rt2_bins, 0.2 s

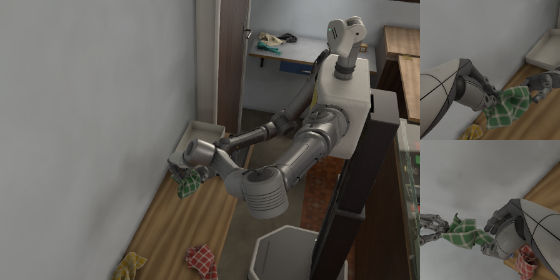R 519 232 221, -22 90 38, 86 36 -36, 27, tips 15 29 134, 25 71 136, 7 73 135, -11 73 131. L 543 308 343, -4 -10 -99, -93 37 0, 0, tips 17 -42 135, 26 -54 136, 6 -54 136, -12 -52 131. Base. Camera 178 1222 1371, 21 -72 -66, -96 -29 1

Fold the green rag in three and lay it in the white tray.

0 128 128 128 128 128 128 206 128 129 128 128 125 128 128 126 128 128 126 128 128 128 128 128 128 128 255 128 128 128 128 128 128 128 128 128 128 128 128 128 128 128
